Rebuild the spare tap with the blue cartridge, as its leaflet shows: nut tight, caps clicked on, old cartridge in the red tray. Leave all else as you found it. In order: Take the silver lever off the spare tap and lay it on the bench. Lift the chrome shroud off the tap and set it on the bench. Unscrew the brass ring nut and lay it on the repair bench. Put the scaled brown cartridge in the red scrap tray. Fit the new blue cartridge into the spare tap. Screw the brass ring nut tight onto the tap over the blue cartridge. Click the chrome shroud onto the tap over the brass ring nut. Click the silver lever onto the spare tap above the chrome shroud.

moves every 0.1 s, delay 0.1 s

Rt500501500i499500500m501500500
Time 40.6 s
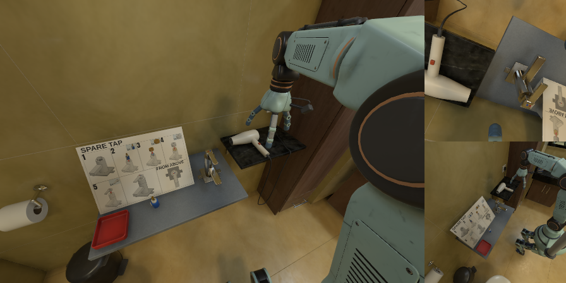C539 R551571359500600501404500473142t500418647i571541647m429541647e548514273

R488506504500501500500t500512500i490494500m510494500
R469515509499504500500
R455522514499508500500t500511499i491495499m509495499
R447525517500511500500t500507499i491495499m509495499
R445526517500513500500t500506500i490495500m510495500
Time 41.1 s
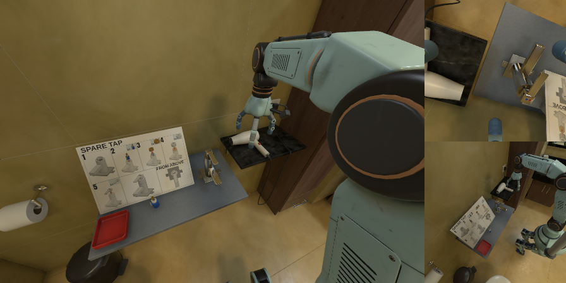C539 R534579365501600500401501484119t500432646i559534647m441534647e544517279

R445527516500515501500t500505500i490494500m510494500
R446528517501515501500t500506500i489494500m511494500
R447530516501514501500t500507500i490494500m510494500
R452530514500512501500t500508500i490494500m510494500
R462528512500508500500t500508500i490494500m510494500
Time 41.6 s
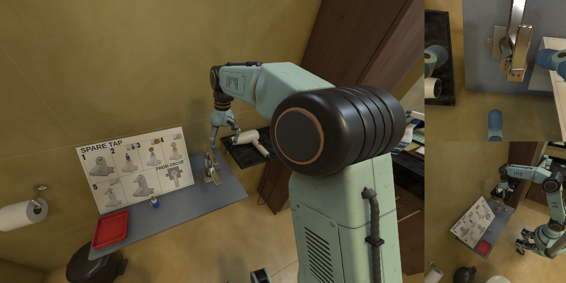C539 R505594373500600499400500510089t500442647i543525647m457525647e534526293

R476520508501505500500t500508500i490494500m510494500
R490508503501502501500t500509500i490494500m510494500
R499501500t500509500i496497500m504497500
Rt500512500i496497500m504497500
Rt500512500
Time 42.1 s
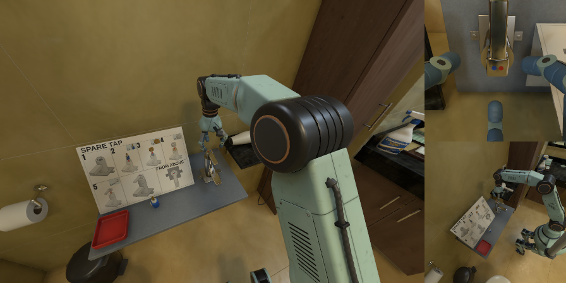C539 R499600376500600500401500514064t500456647i533519647m467519647e531529296

Rt500504499i493496498m507496498
Rt500515496i477487492m523487492
R499505501t500505499i494497498m506497498
R497516503t500517496i484491494m516491494
R496525504t500495502i512507504m488507504
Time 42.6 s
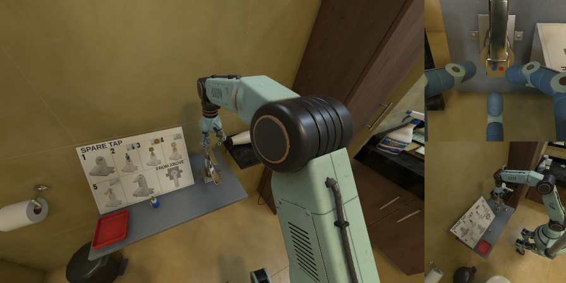C539 R498603376500600500401500514032t500471644i519511643m481511643e531530297

R497528502t500494502
R499525500t500494503i511506504m489506504
R500519500
R500513500
R500506500
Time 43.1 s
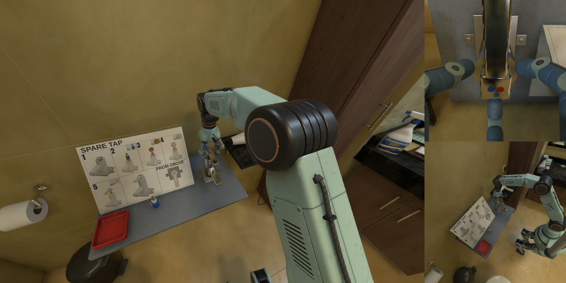C539 R498614377500600500401500514048t500468647i528516646m472516646e530532299

hold
hold
Rt500505500i492495500m509496500
hold
Rt500505500i496498500m504498500
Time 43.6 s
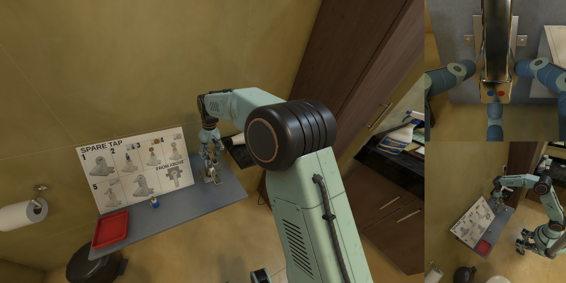C539 R498615377500600500401500514038t500472647i524513647m478513646e530532299

Rt500505500i501501500m501499500
Rt500505500m499500500
Rt500509496i486492494m513492494
Rt500518491i474485486m525485486
Rt500518491i474485486m525486486
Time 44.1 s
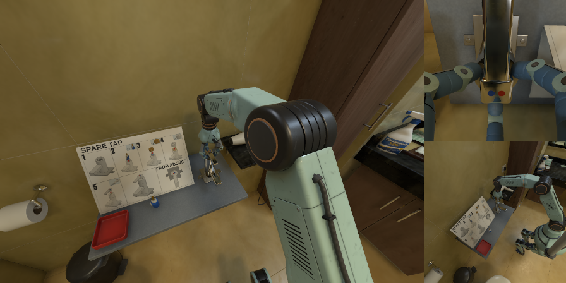C539 R498615377500600500401500514033t500476646i522513646m479512646e530532299

Rt500520490i473484484m527485484
hold
Rt500521489i473483483m528485482
Rt500524487i470481480m531483479
Rt500527485i467479476m534481475
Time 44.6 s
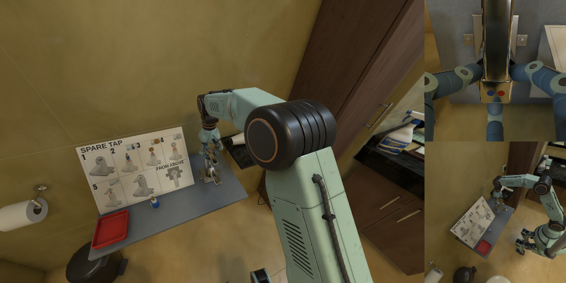C539 R498615377500600500401500514031t500477645i520513646m480511645e530532299

R500497499t500528484i466478474m535480473
R501494499m535480474
R501490499i466477474
R501487499
R500492499t500526486i468478477m532483477
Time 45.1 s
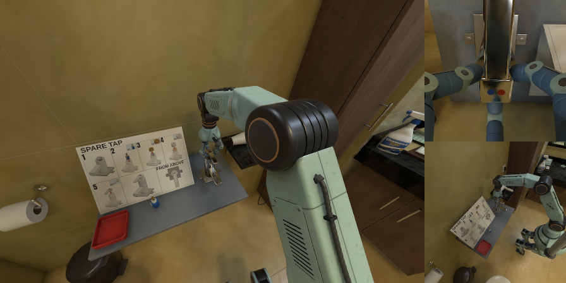C539 R498612377500600500401500514029t500477645i520513645m482510645e530532299

Ri468477476
Rt500527484i466477474m533482475
R500499500t500523488i471479480m528484481
Rt500519491i476482485m524487486
R502497500t500515494i480484489m519490490
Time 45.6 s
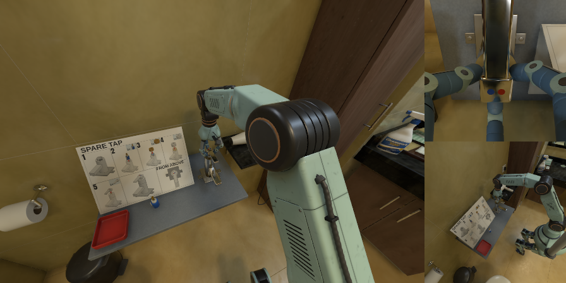C539 R498611377500600500401500514030t500477645i521513646m482510645e530531298

R506490499t500512495i483486491m515492492
R515490496t500511496i486488493m513493494
R530501492t500510496i487489493m510494495
R541517490t500509496i488490494m509495496
R542532490t500510496
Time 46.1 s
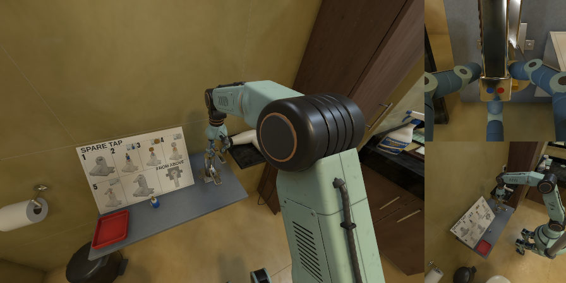C539 R509612374500600500401500514031t500475646i522511646m482510645e535527294

R537543491t500511495i487490493m510495495
R529551493t500512495i486490493m511494495
R520554494m510494495
R513552496t500511496i487490494m510495496
R507545498m509495496
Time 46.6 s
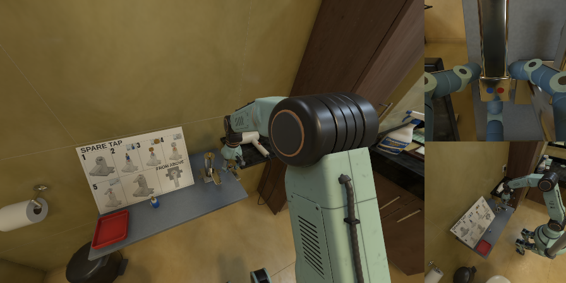C539 R524639370500600500401500514031t500475646i522511646m482510645e538530299

R503534499
R501525499
R500517499
R500511500t500506498i493494497m505497498
Rt500501500i499499500m501500500
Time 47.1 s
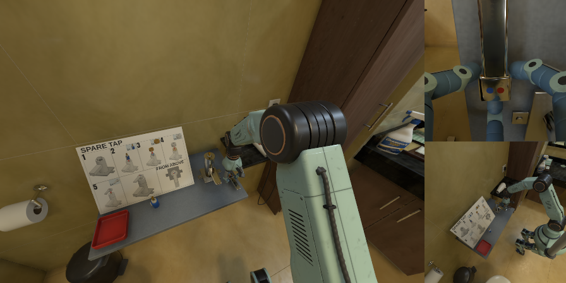C539 R525652370500600500401500514031t500475646i522511646m482510645e538535304

R500500500t500498500i502501500m498501500
Rt500496500i503502500m496502500
Rt500491500i508504500m490506500
Rt500490500i508505500m490506501
Rt500494500i505504500
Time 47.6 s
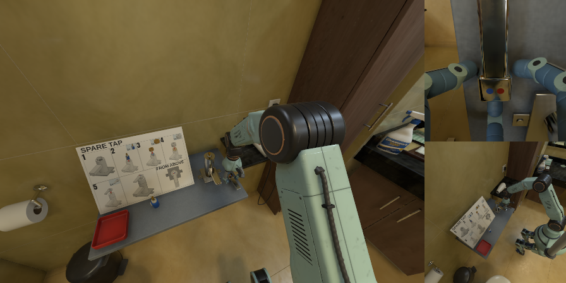C539 R525652370500600500401500514048t500466646i529515647m474515646e538535304

R500499500t500499500
R500486500500502500500
R499469500500504500500t500497500i503502500m495503500
R497453501500511500500t500493500i506504500m493504500
R493444502500520500500t500493500
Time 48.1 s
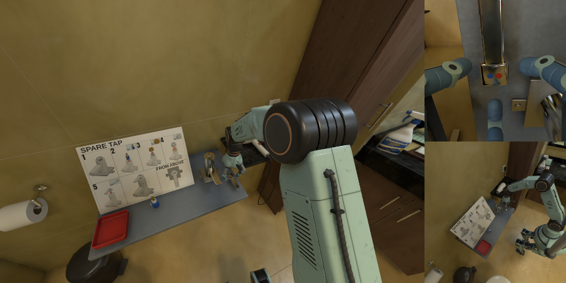C539 R524640370500600500403500522060t500462646i533519647m467519647e538530299

R487442504499529500500
R480444507499537500500
R470451509500541500500m499501500
R459459511500543500500
R455480512499541500500
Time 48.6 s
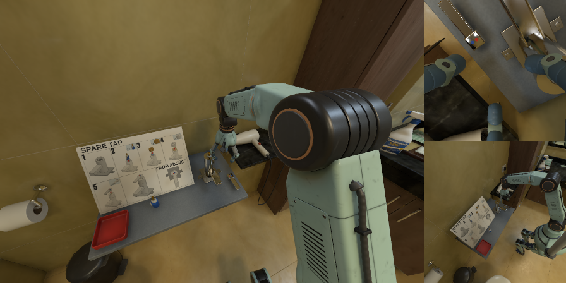C538 R511611374500600501438500579068t500458646i536521647m464521646e536526294

R456501512499539500500
R469521509500532500500
R486531504500524500500t500503500i498498500m502499500
R497531501500514500500i496497500m504498500
R499524500t500502500i498499500m502499500
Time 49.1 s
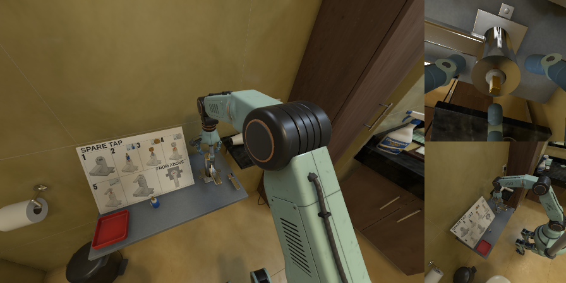C539 R497621378500600499486501599065t500460646i535520647m465520646e529534301

R499513500t500503499i496498499m504497499
R500505499t500500501i501500500m500500501
Rt500500501i501500500m499500500
hold
Rt500504500i497499500m503498500
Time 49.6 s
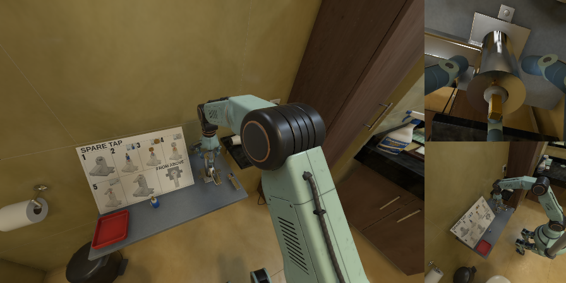C539 R497624377500600500486500599063t500461647i534519646m466520647e529535302

Rt500506499i496498500m504498500
R499499500t500506499m504498500
Rt500506500i496498500m504498500
Ri496498500m504498500
Rt500501500i498499500
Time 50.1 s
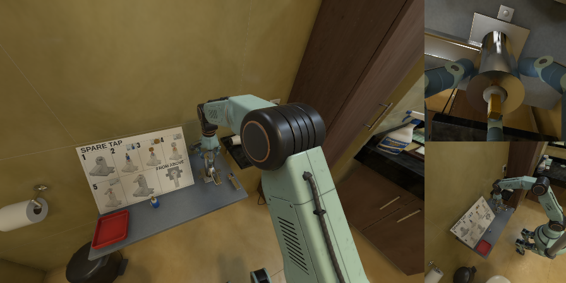C539 R497624377500600500486500599051t500468647i529517646m470517647e529535302

Rt500513495i484491494m517490493
Rt500524489i470483484m530483484
Rt500526488i468482482m532482482
R500497501t500524489i470483484m530483484
R500494501t500523490i471484485m529483484
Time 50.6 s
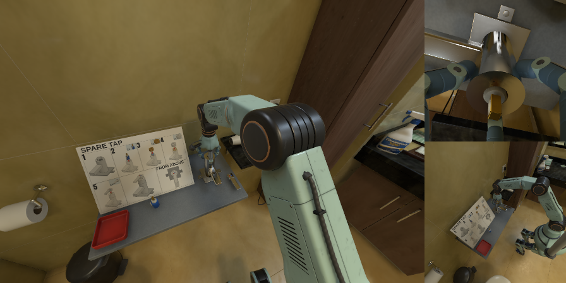C539 R497624377500600499486501599046t500470646i527516646m473516646e529535302

R500490501t500522491i472484486m528484486
R500488500
R500491500
R500492500
R500494500
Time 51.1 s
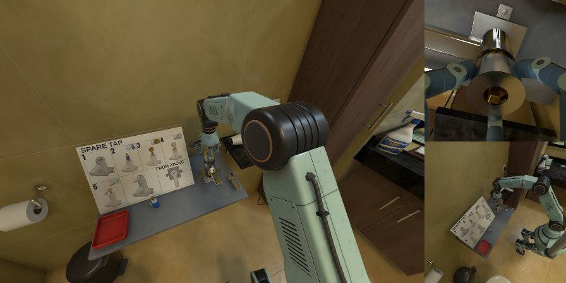C539 R497619377500600500486500599046t500470646i527516646m472516646e529534301

hold
hold
R500485500500502500500
R499469498500506500500
R494468489500513500500
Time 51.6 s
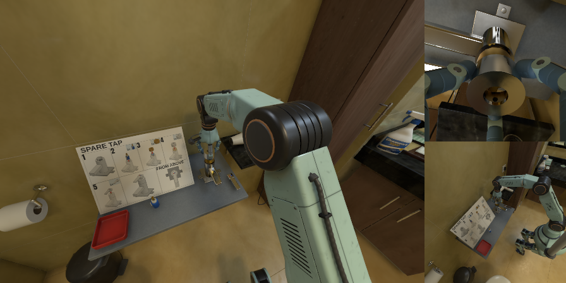C539 R497612377500600500490500600046t500470646i527516646m472516646e530532299

R487477479500522500500
R478494465500531500500
R471508455500538500500
R470524454500542500500
R473537457500545500500
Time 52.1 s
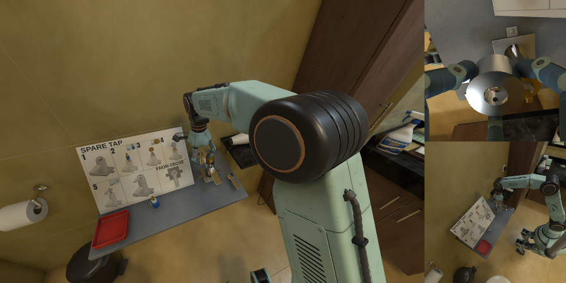C538 R485611358500600501549500587046t500470646i527516646m472516646e528524288

R479547466499545500500
R484554473499545500500
R489557482500540500500
R494553490500534500500
R497543495500525500500
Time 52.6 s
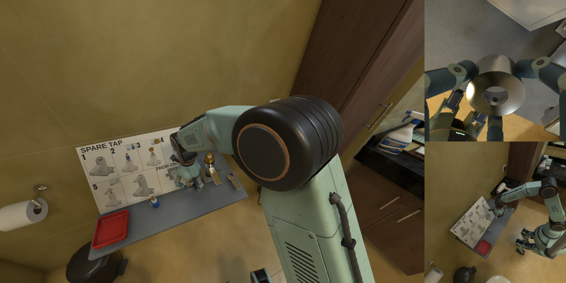C539 R477640346500600500596500529046t500470646i527516646m472516646e522529290

R499532497500516501500
R500523498500507501500
R500515500t500516494i479488491m521488491
Rt500506499i492496498m508496498
Rt500499500i501500500m499500500
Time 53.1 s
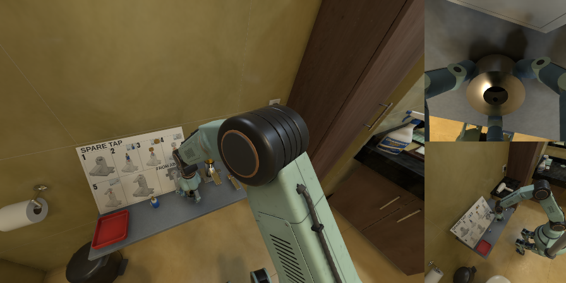C539 R476651345500600500599500515047t500469646i528516646m472516646e518533294

Rt500497500i503501500m498501500
Rt500495500i504502500m496502500
Rt500490500i508505500m492505500
Rt500491500
Rm495503500
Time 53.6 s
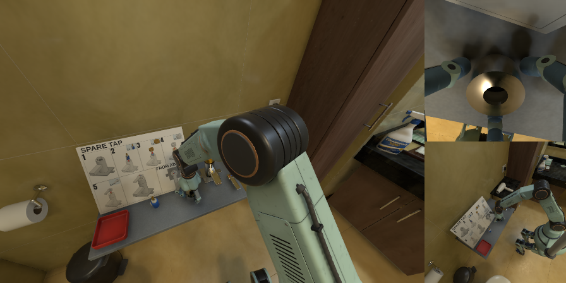C539 R476651345500600500599500515065t500460646i535520646m465520646e518533294

R500490500500501500500
R500472501500503500500
R502454504500507500500t500503500i496497500m505497500
R505443508500514500500t500516497i480488495m520489495
R511442517500522499500t500506500i493496499m508496499
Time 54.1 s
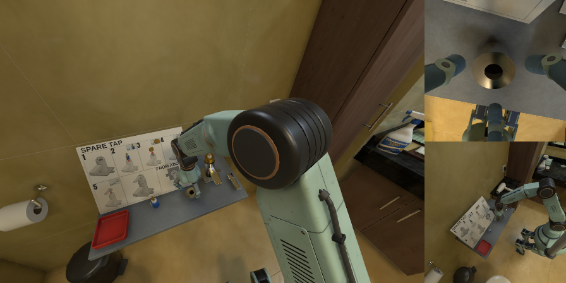C539 R477633347499600500600501503058t500462646i532518646m468518646e524526288

R517446527500527499500t500520495i477487492m524487491
R522455536500531500500t500494502i508505503m491505503
R527466543500533500500
R531479549500534499500
R531494549500531499500m493504501
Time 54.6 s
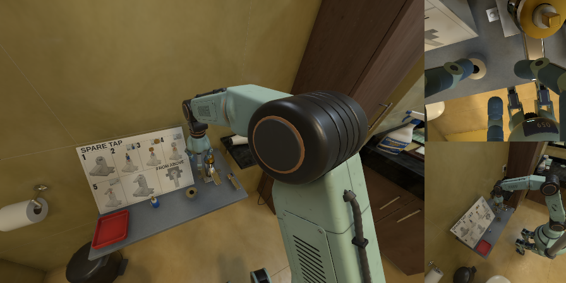C538 R490611367500600500585500448056t500463646i531518646m469518647e529527292

R524509538500526500500
R513522521500521500500
R505527508501514499500t500503499i496497499m505497499
R501525501501506499500t500511497i486492496m515492496
R500517500t500506499i493496498m507496498
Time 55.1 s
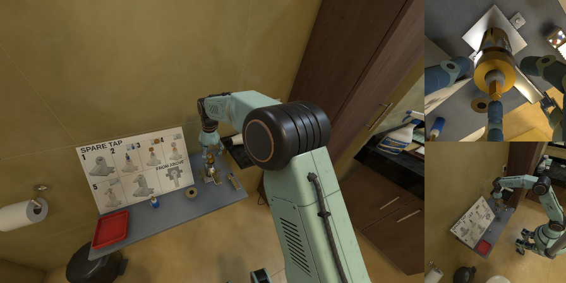C539 R497621377500600500563500423051t500465646i529516646m472516646e529534301

R500508500500500500500t500514496i484491494m516491494
Rt500495502i507504502m494503502
Rt500493502i508505502m492504502
R499500500t500492503i510506503m491504503
Rt500513497i484491495m516490495
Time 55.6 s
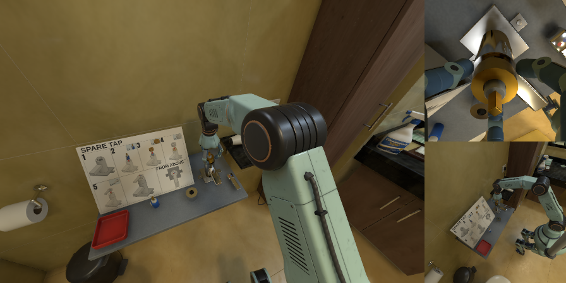C539 R497623377500600500563500423056t500464647i531518646m469518647e529534301

R500500500t500530488i464479481m536479481
Rt500506500i496498500m505498500
Rt500507498i492496498m509495497
Rt500521491i475486487m526485486
Rt500534481i461477471m540477470
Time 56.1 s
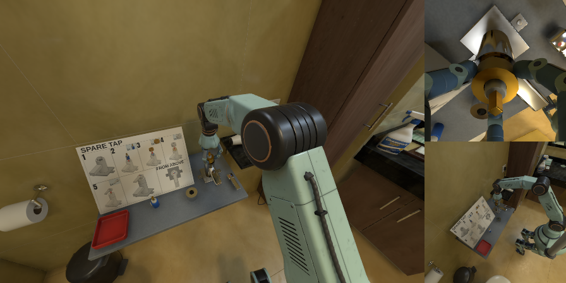C539 R497623377500600500563500423041t500471646i524514646m475514646e529534301

R500500500500487500500t500534481i460477470m541476469
R500500500500464500500t500533482i462478471m539477470
R500499500500447500500t500532482i463478472
R500499500500442501500t500531483i463478473m539477471
R500499500500442501500
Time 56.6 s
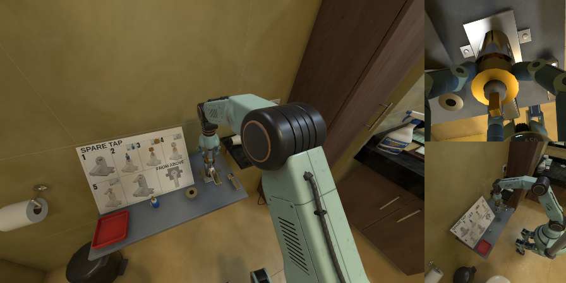C539 R497623378500600500598500481039t500472645i523514645m476514645e529534301

R500499500500442500500
R500499500500441500500
R500499500500443501500
R500499500500442501500
R501499500500441501500
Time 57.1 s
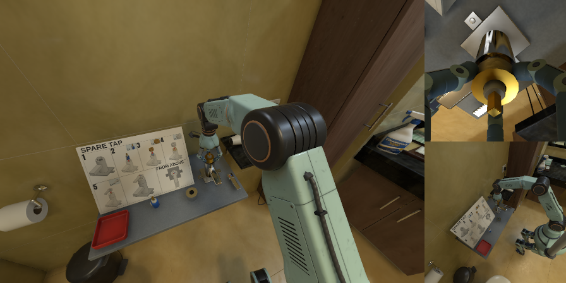C539 R497623378500600500563500578039t500472645i523514645m476514645e529534301

R501499500500442500500
R500499500500442500500
R500499500500441500500
R501499500500442501500
R501499500499441500500
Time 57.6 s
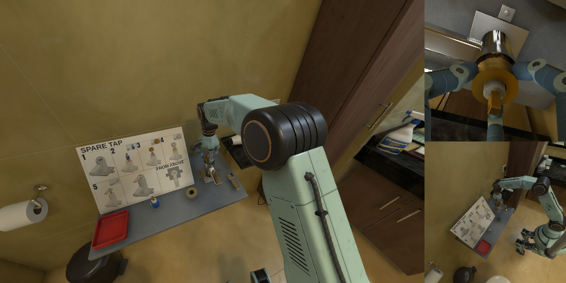C539 R497623377500600501459499591039t500472645i523514645m476514645e529534301

R500499500499441500500
R500499500500443500500
R501499500500441501500
R500499500500441500500
R500499501500442500500
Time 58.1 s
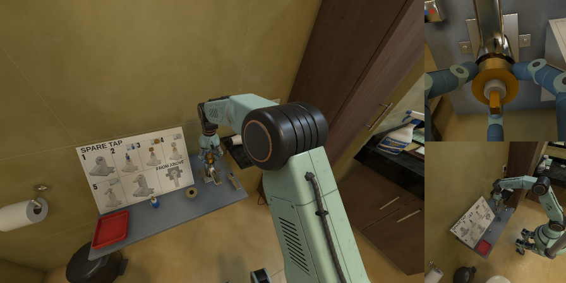C539 R497623377500600500400500505039t500472645i523514645m476514645e529534301

R500499501500442500500
R500499500500441500500
R500498500500442500500
R500497500500441500500
R500497500500441500500
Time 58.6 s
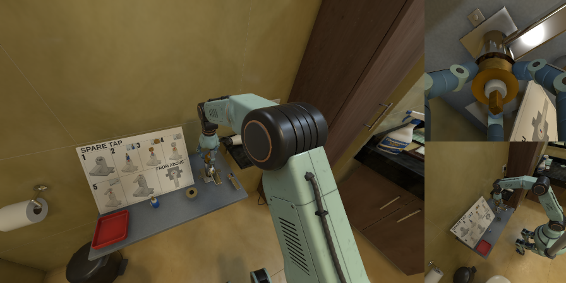C539 R497623377500600500450500414039t500472645i523514645m476514645e529534301

R500497500500441500500
R500496500500455500500
R500496500500479500500
hold
hold
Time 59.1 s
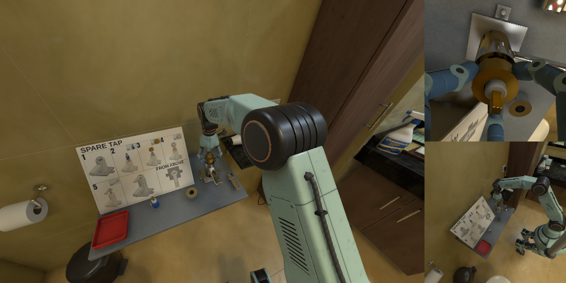C539 R497623377500600500511500401039t500472645i523514645m476514646e529534301

Rt500524489i470483482m531481481
Rt500509497i489494496m512493496
Rt500499500i501500500m499500500
R500497500500504500500t500497500i502501500m498501500
R500498500500525500500t500496500i503502500m497502500
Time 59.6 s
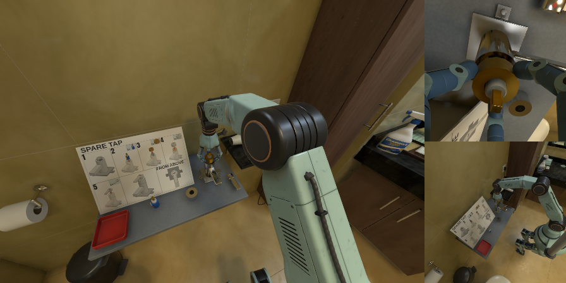C539 R497622378500600500508500400044t500470646i526515646m474516646e529534301

R500500500500546500500
R500501500500556500500m498501500
R500501499500558500500t500499500i502501500
R500501499500558499500t500499500m498501500
R500501500500558499500t500498500i502501500
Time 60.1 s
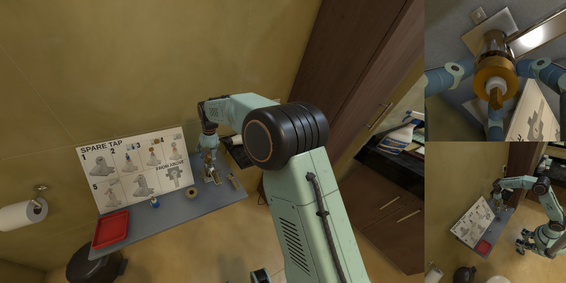C539 R497622377500600500421500439050t500467646i528517646m471517646e529534301

R500501500500558500500t500498501i502501500
R500501500500558500500m499500500
R500500500499558500500m499500500
R500500500500559500500t500499500
R500500500500559500500
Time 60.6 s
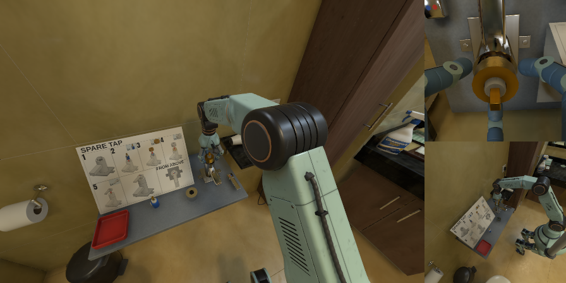C539 R497622377500600500409500542054t500465647i530518646m470518646e529534301

R500500500500559500500
R500501500500558500500
R500501500500558500500
R500500500500558500500
R500500500500559500500
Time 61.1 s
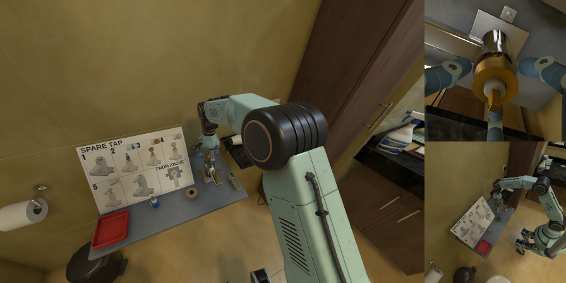C539 R497622377500600500496500600055t500464647i530518646m470518646e529534301

R500500500500558500500
R500500500500557500500
R500500500500558500500
R500501500500559500500
R500501500500559500500
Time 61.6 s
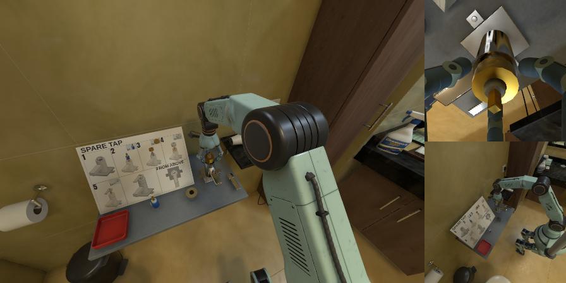C539 R497622377500600500588500548055t500464647i530518646m470518646e529534301

R500500500499557499500
R500500500499558499500
R500500500500558500500
R500500500501558500500
R500500500500554499500t500505500i496497500m504498500
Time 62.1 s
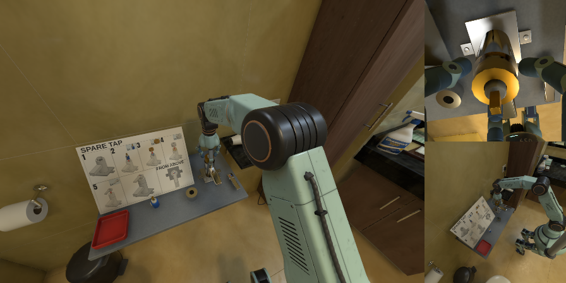C539 R497622377500600500584500445055t500464647i530518646m470518646e529534301

R500500500500534499500
R500500500500512500500t500505500m504498500
Rt500505500i496498500m504498500
Rt500501500i499500500m501500500
Rt500514495i482490493m517490493
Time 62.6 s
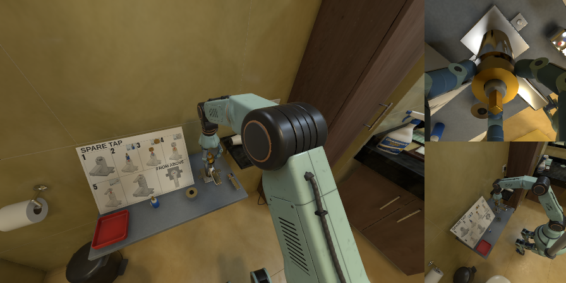C539 R497622377500600500563500422045t500470647i526515647m474515647e529534301

Rt500527487i467481480m533481480
Rt500535480i459476469m540476469
R500500500500496500500t500532482i462477472m538478472
R500500500500476500500t500531483i464478473m537479474
R500499500500454500500t500530484i465477474m536480475
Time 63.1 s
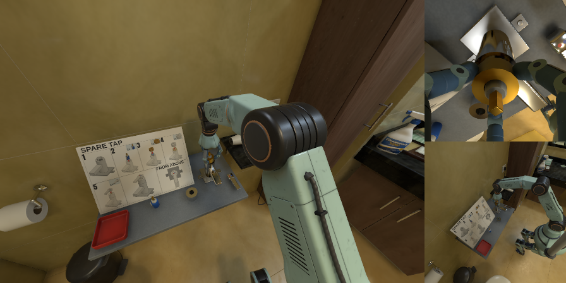C539 R497623377500600500575500433039t500473645i524515646m476514645e529534301

R500499500500444500500
R500499500500441501500
R500499500500441501500
R500499500500442501500
R500499500500442500500
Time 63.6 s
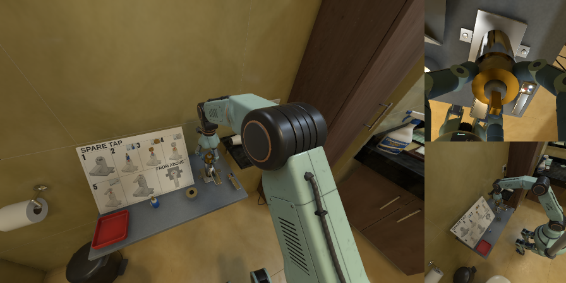C539 R497623377500600500594500534039t500473645i524515646m476514645e529534301

R500499500500442500500
R500499500500442501500
R500499500500441501500
R500499500500441500500
R500499500500441500500
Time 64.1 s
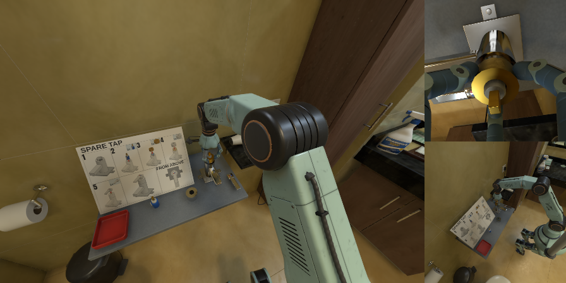C539 R497623377500600501512499599039t500473645i524515646m476514645e529534301

R500499500499442500500
R500499500499443500500
R500499500500441501500
R500499500500441501500
R500499500500441500500
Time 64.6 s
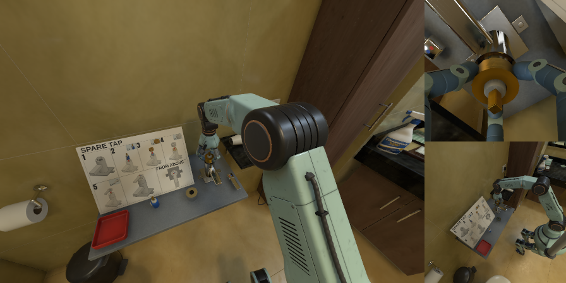C539 R497623377500600500417499556039t500473645i524515646m476514645e529534301

R500499500500442500500
R500499500500441500500
R500499500500443500500i465476474m536480475
R500499500500441500500
R500498500500441500500
